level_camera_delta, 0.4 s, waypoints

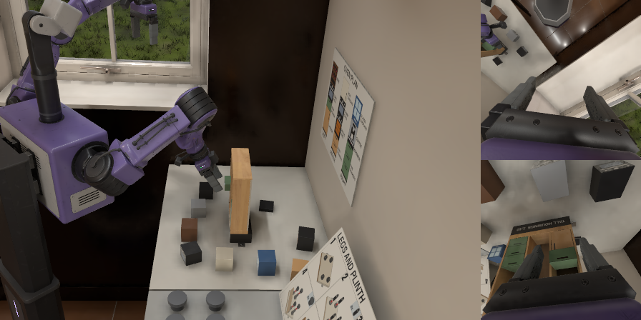R -30 923 1381, 50 87 3, -5 0 100, 71. L -320 504 1676, 0 100 0, -72 0 69, 94. Base. Camera 1069, 3 51 86, 100 -5 0

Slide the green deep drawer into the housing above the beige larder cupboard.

R499501500500500500460 L501500500 B500500500
